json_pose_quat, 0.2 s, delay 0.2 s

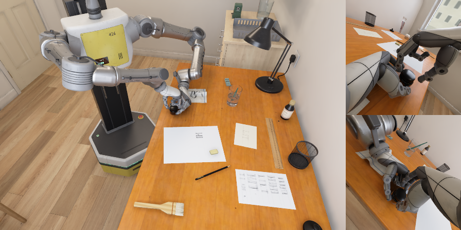R 465 190 53, 1 -1 -100, 48 88 0, 47, tips 13 19 134, 25 83 135, 6 82 135, -11 43 71. L 468 196 18, 17 -85 -50, -98 -19 -1, 26, tips 13 -19 134, 18 -75 136, 7 -49 68, -11 -46 60. Camera 1162 -257 801, -60 38 -70, 54 84 -1
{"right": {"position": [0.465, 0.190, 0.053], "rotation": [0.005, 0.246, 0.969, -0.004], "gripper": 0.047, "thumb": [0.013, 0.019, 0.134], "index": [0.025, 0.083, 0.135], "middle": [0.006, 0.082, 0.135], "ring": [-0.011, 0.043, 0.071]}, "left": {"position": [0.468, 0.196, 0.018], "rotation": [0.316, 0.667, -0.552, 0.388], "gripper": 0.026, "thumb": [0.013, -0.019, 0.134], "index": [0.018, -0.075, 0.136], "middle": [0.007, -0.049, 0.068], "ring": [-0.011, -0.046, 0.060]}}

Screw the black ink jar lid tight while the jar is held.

{"right": {"position": [0.466, 0.191, 0.049], "rotation": [0.002, 0.188, 0.982, 0.003], "gripper": 0.048, "thumb": [0.014, 0.018, 0.134], "index": [0.026, 0.083, 0.135], "middle": [0.006, 0.083, 0.135]}, "left": {"gripper": 0.011, "thumb": [0.008, -0.047, 0.127], "index": [0.020, -0.049, 0.128]}}
